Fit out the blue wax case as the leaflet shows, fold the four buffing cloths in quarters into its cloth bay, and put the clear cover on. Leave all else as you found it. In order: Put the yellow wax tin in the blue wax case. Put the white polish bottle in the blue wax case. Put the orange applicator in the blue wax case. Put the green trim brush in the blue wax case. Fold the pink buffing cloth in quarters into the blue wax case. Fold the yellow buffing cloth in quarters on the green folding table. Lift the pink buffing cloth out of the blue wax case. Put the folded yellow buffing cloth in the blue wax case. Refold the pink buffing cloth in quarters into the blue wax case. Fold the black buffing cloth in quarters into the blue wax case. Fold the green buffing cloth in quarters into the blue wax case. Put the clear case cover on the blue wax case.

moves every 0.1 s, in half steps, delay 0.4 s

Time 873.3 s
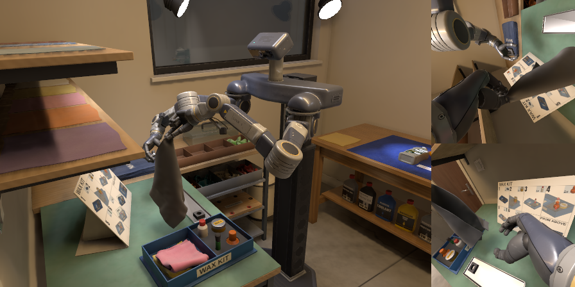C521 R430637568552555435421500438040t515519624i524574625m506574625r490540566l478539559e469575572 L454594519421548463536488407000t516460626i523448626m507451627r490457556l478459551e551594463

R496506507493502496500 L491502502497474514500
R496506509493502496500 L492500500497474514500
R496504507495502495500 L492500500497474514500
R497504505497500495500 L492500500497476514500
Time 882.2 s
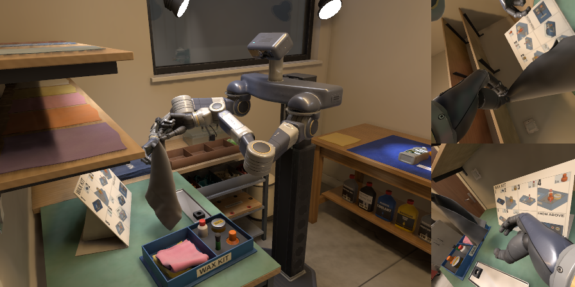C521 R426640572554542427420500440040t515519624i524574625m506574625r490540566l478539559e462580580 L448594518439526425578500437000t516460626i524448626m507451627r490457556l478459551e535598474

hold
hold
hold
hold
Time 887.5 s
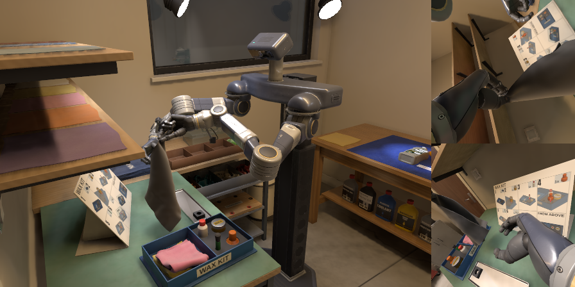C521 R426640571554542427420500440040t515519624i524574625m506574625r490540566l478539559e462580580 L447595517431528433571506430000t516460626i524448626m507451627r490457556l478459551e542602470

L501504496507514504500
L501504496509514504500
L500504498509514504500
L500504498507514504500
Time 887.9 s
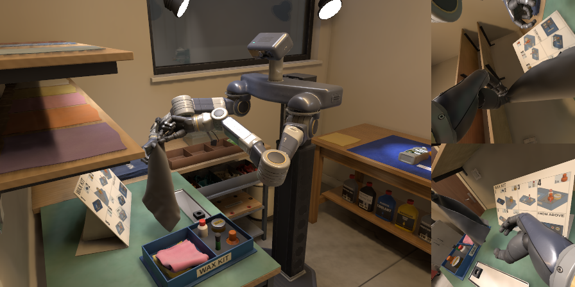C521 R426640571554542427420500440040t515519624i524574625m506574625r490540566l478539559e462580580 L447596517424531443563512423000t516460626i524448626m507451627r490457556l478459551e547605467

L500504498507514504500
L501504496507514504500
L501504496507514504500
L500504498507514504500
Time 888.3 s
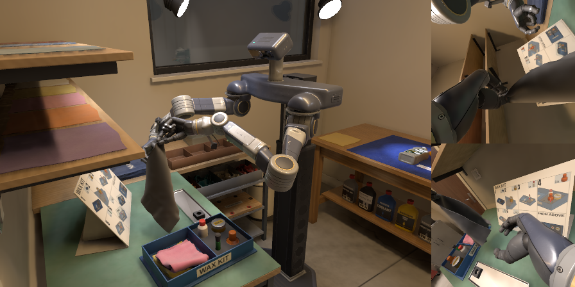C521 R426640571554542427420500440040t515519624i524574625m506574625r490540566l478539559e462580580 L446597517418532453554519418000t516460626i524448626m507451627r490457556l478459551e553608465

L500504498507514504500
L500504498507514504500
L500504498507514504500
L500504498509514504500
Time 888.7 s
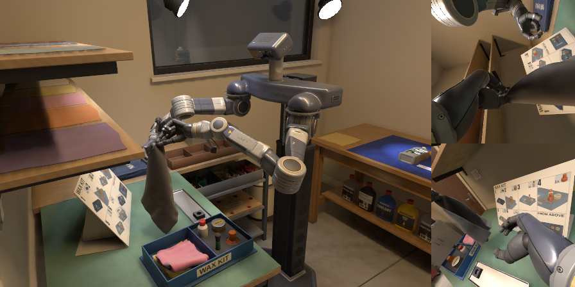C521 R426640571554542427420500440040t515519624i524574625m506574625r490540566l478539559e462580580 L446599517413532464545524414000t516460626i524448626m507451627r490457556l478459551e558608463

L500506498509514504500
L501506496507514504500
L500504498507514504500
L500504498507514504500
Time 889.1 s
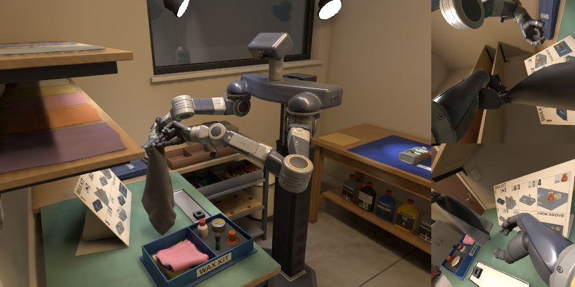C521 R426640571554542427420500440040t515519624i524574625m506574625r490540566l478539559e462580580 L445600516409532475535531411000t516460626i524448626m507451627r490457556l478459551e563603461

L498504498507514504500
L498504498507514504500
L500504500507512504500
L500504498508512502500
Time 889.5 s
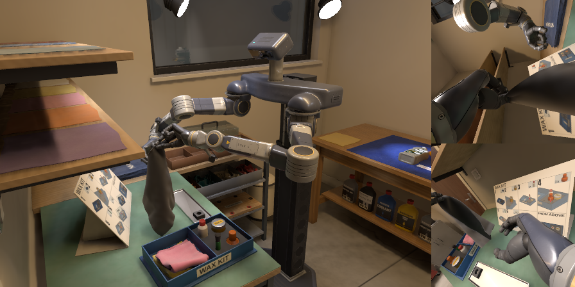C521 R426640571554542427420500440040t515519624i524574625m506574625r490540566l478539559e462580580 L444601516405530488523538410000t516460626i524448626m507451626r490457556l478459551e565591459

L500504498506512501500
L502502500504508503500
hold
L502500500
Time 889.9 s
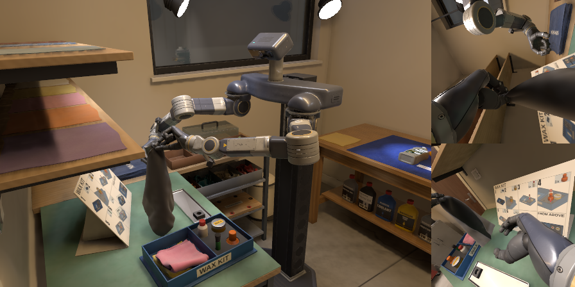C521 R426640571554542427420500440040t515519624i524574625m506574625r490540566l478539559e462580580 L444602516404529498515543411000t516460626i524448626m507452626r490457556l478459551e564580459

hold
hold
hold
hold
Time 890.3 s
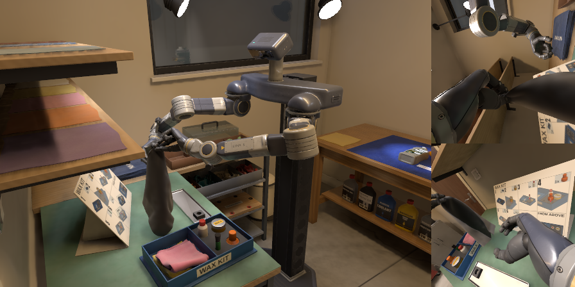C521 R426640571554542427420500440040t515519624i524574625m506574625r490540566l478539559e462580579 L444603516404527503510545411000t516460626i524448626m507452626r490457556l478459551e563579460

L502498502
hold
L502498502
Le495486503
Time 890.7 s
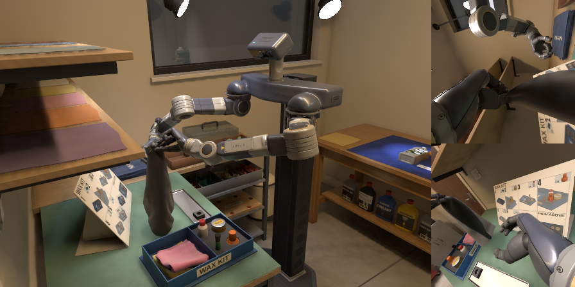C521 R426640571554542427420500440040t515519624i524574625m506574625r490540566l478539559e462580579 L443603515404528503510545411000t516460626i524448626m507452626r490457556l478459551e563579460

hold
hold
hold
hold
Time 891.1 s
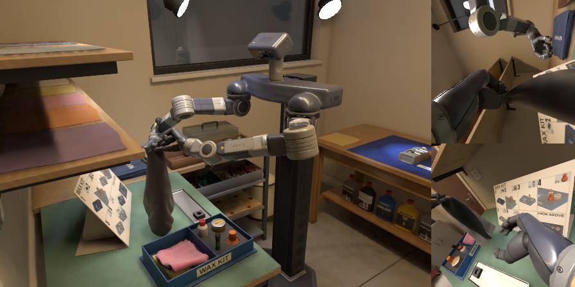C521 R426640571554542427420500440040t515519624i524574625m506574625r490540566l478539559e462580579 L443603516404528503510545411000t516460626i524448626m507452626r490457556l478459551e563578460

hold
hold
hold
hold
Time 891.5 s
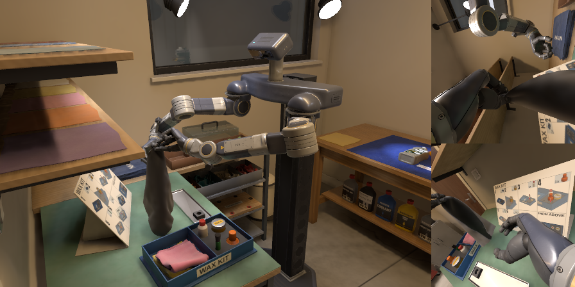C521 R426640571554542427420500440040t515519624i524574625m506574625r490540566l478539559e462580579 L443603516404528503510545411000t516460626i524448626m507452626r490457556l478459551e563577460

hold
hold
hold
hold
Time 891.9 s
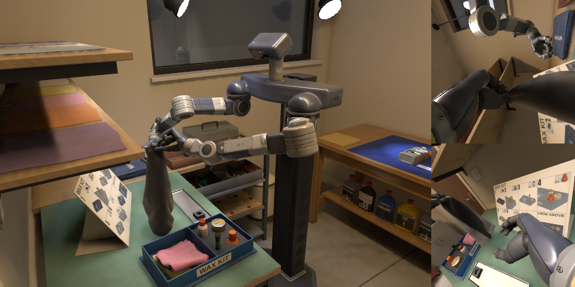C521 R426640571554542427420500440040t515519624i524574625m506574625r490540566l478539559e462580579 L443603516404528503510545411000t516460626i524448626m507452626r490457556l478459551e563577460

hold
hold
hold
hold
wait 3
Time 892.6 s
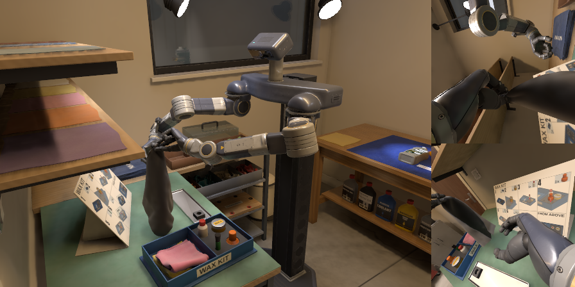C521 R426640571554542427420500440040t515519624i524574625m506574625r490540566l478539559e462580579 L443603516404528503510545411000t516460626i524448626m507452626r490457556l478459551e563577460

hold
hold
hold
hold
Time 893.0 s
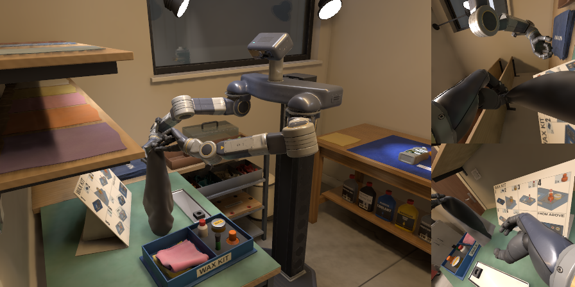C521 R426640571554542427420500440040t515519624i524574625m506574625r490540566l478539559e462580579 L443603516404528503510545411000t516460626i524448626m507452626r490457556l478459551e563577460

hold
hold
hold
hold
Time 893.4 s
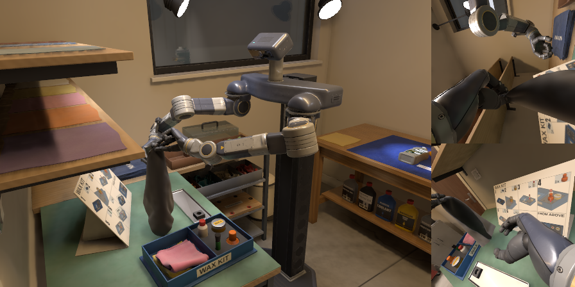C521 R426640571554542427420500440040t515519624i524574625m506574625r490540566l478539559e462580579 L443603516404528503510545411000t516460626i524448626m507452626r490457556l478459551e563577460

hold
hold
hold
hold
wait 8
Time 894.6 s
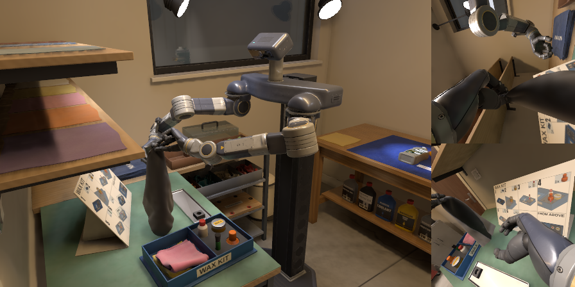C521 R426640571554542427420500440040t515519624i524574625m506574625r490540566l478539559e462580579 L443603516404528503510545411000t516460626i524448626m507452626r490457556l478459551e563577460

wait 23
R505496493t500503500i500497500m500497500
R508494481502500498500t500505500i500495500m500496500
R512494468505500497500t500501500i500499500m500500501
R516492460507500497500t500506499i500497499m500498499r500500499e524478472
R516490458507500495500t500502500i500498500m500498500r500500501
R516490458507500495500t500506499i500496500m500496499r500500499
R516492458507500497500t501512497i499494499m500494498r500500497l501501498
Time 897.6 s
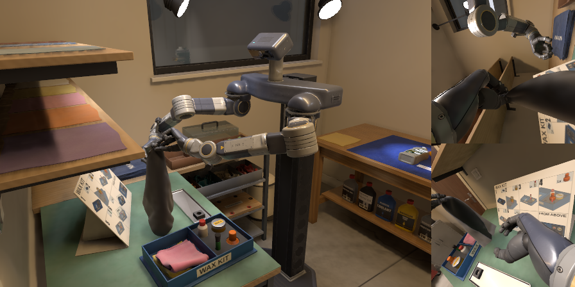C521 R427639569555542428420502440034t515522624i524571625m506571625r490540566l478539559e464579576 L443603516404528503510545411000t516460626i524448626m507452626r490457556l478459551e563577460

R516490458505500497500t500502500i500499500m500499500r499500500l501500500
R514490458505500495500t499495501i500502500m500502501r500500501
R516490458505500495500t499492502
R517492456507500497500e529482479
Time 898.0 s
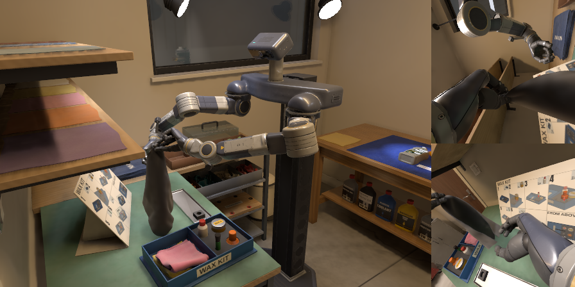C521 R430638559556544430420508441027t515527624i524568625m506569625r490540565l478539559e471575570 L443603516404527503510545411000t516460626i524448626m507452626r490457556l478459551e563577460

R516494458507500497500
R520498461505498497500
R523504464
R525512466502500498500
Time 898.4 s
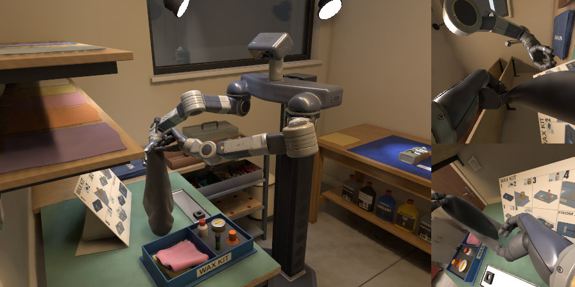C521 R434636549557546432420513441029t515525624i523569625m506569625r490540566l479539559e477571564 L443603516404527503510545411000t516460626i524448626m507452626r490457556l478459551e563577460

R526516471
R523514478
R517510487
R507504495e502496500
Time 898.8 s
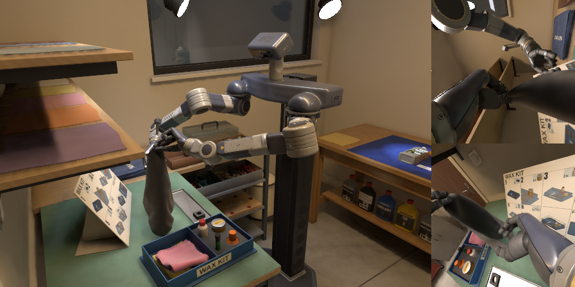C521 R438637540559547434421516441030t515525624i523569625m506570625r490540566l479539559e483570560 L443603516404527503510545411000t516460626i524448626m507452626r490457556l478459551e563577460

hold
hold
R502498502
hold
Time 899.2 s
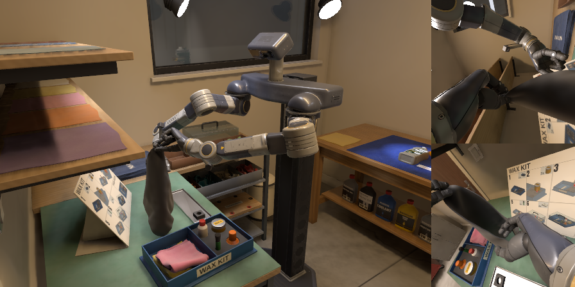C521 R442639537559547434421517441030t515525624i523569625m506570625r490540566l479539559e486570558 L443603515404527503510545411000t516460626i524448626m507452626r490457556l478459551e563577460

hold
hold
hold
hold
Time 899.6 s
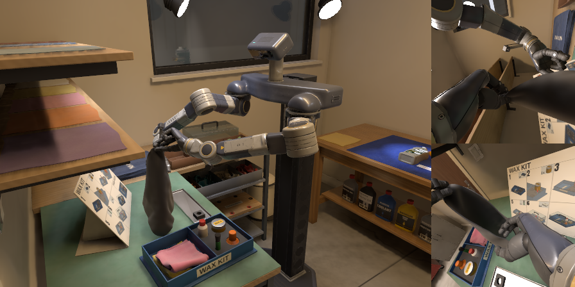C521 R441639537559547434421517441030t515524624i523569625m506570625r490540566l479539559e486570558 L443603516404527503510545411000t516460626i524448626m507452626r490457556l478459551e563577460

hold
hold
hold
hold
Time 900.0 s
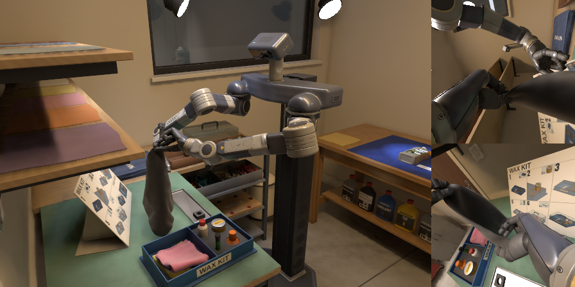C521 R442639536559547434421517441030t515524624i523569625m506570625r490540566l479539559e486570558 L443603515404527503510545411000t516460626i524448626m507452626r490457556l478459551e563577460

hold
hold
hold
hold
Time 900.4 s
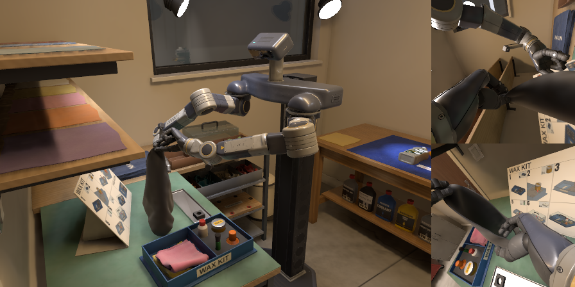C521 R442639536559547434421517441030t515524624i523569625m506570625r490540566l479539559e486570558 L443603515404527503510545411000t516460626i524448626m507452626r490457556l478459551e563577460

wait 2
R504504499
R505508495
R508512491
R508516489
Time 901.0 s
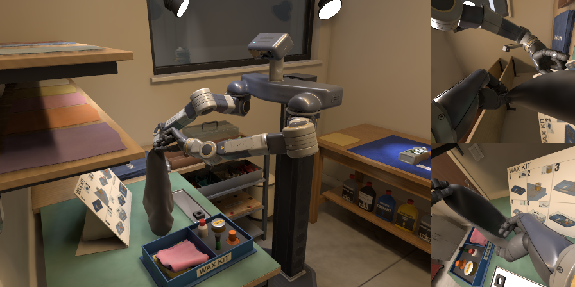C521 R442639536559547434421517441030t515524624i523569625m506570625r490540566l479539559e486570558 L443603515404527503510545411000t516460626i524448626m507452626r490457556l478459551e563577460

R508520489
R506520491
R503520496
R500520502
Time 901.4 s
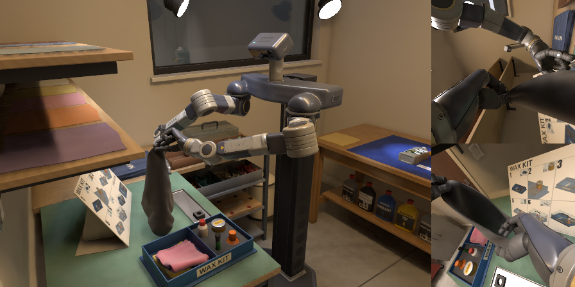C521 R443642534559547434421517441030t515524624i523569625m506570625r490540566l479539559e487571557 L443603515404527503510545411000t516460626i524448626m507452626r490457556l478459551e563577460

R497522505
R496522507e494526499
R496522507e496530497
R496520507e496532497
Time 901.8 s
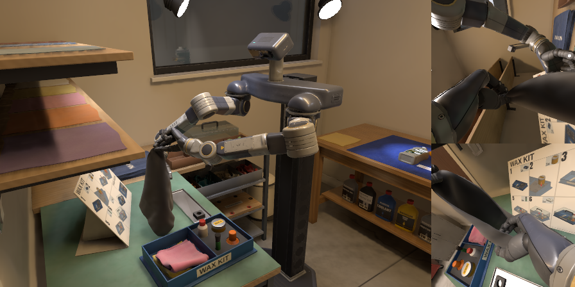C521 R443647533559547434421517441030t515524624i523569625m506570625r490540566l479539559e487575557 L443603515404527503510545411000t516460626i524448626m507452626r490457556l478459551e563577460

R496520507
R496520509
R494520511
R494520509
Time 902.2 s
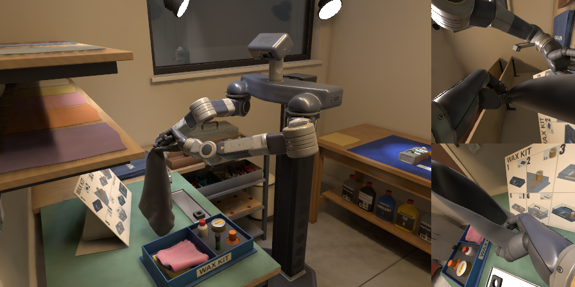C521 R442652534559547434421517441030t515524624i523569625m506570625r490540566l479539559e486581556 L443602515404527503510545411000t516460626i524448626m507452626r490457556l478459551e563577460

R496516507
R498508508
R501504504 L502498502
R502500502
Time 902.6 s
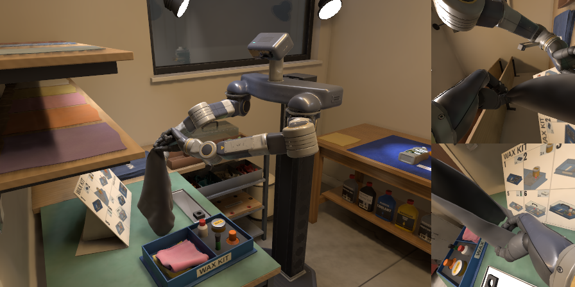C521 R441657536559547434421517441030t515524624i523569625m506570625r490540566l479539559e483585557 L443603516404527503510545411000t516460626i524448626m507452626r490457556l478459551e563577460

hold
hold
hold
hold
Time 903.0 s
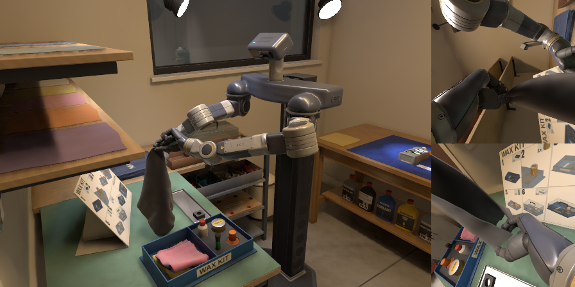C521 R440658537559547434421517441030t515524624i523569625m506570625r490540566l479539559e483586558 L443602516404527503510545411000t516460626i524448626m507452626r490457556l478459551e563577460

R500498502
hold
hold
hold
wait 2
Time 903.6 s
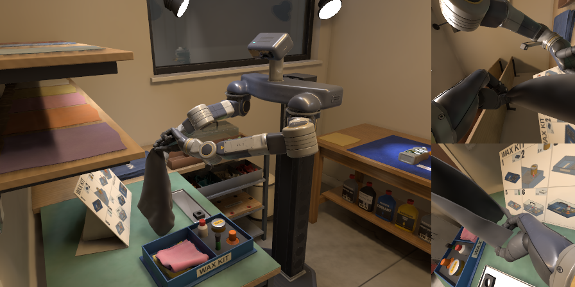C521 R440658537559547434421517441030t515524624i523569625m506570625r490540566l479539559e483586558 L443602516404527503510545411000t516460626i524448626m507452626r490457556l478459551e563577460

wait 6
R493496505t500505500i500496500m500495500
R484494507
Rt500505500m500495500
R497498504t500504500i500496500m500495500
Rt500504500m500495500
Rt500504500i500496500m500495500
Rt500504500i500496500m500495500
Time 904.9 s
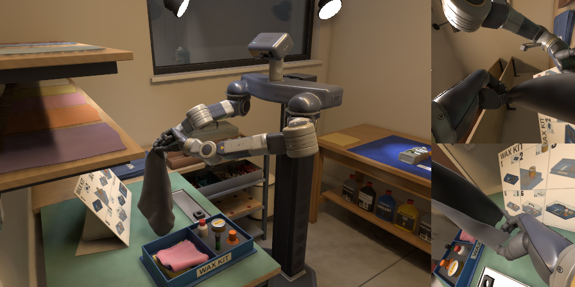C521 R438657537559547434421517441021t515529624i523565625m506565625r490540566l479539559e481586559 L443603516404528503510545411000t516460626i524448626m507452626r490457556l478459551e563577460

R502498502t500504500i500496500m500495500
Rt500504500i500496500m500495500
Rt500504500i500496500m500495500
Rt500504500i500496500m500495500
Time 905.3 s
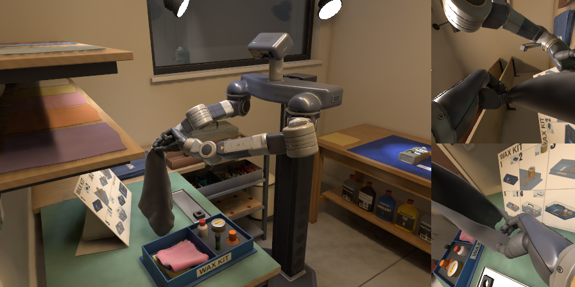C521 R438657537559547434421517441011t515534624i524561625m506559625r490540566l479539559e481586559 L443602516404527503510545411000t516460626i524448626m507452626r490457556l478459551e563577460

Rt500504500i500496500m500495500
Rt500505500i500496500m500494500
Rt500507500i500495500m500494499
Ri500495500
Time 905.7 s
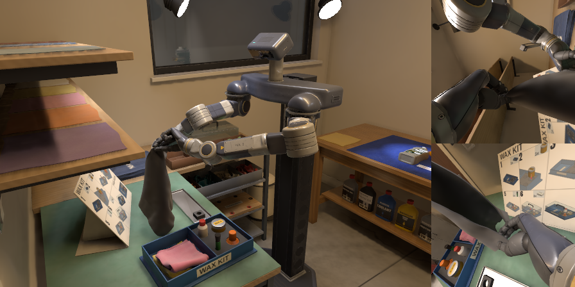C521 R438657537559547434421517441001t515538625i524556625m507553626r490540566l479539559e481586559 L443602516404527503510545411000t516460626i524448626m507452626r490457556l478459551e563577460

Rt500504498i500494499m499496498
Rt500508498i499496499m499494497
Rt500514496i498495498m499491496r500500499l500501499
Rt501520494i497494497m499489495r500500497l500500497
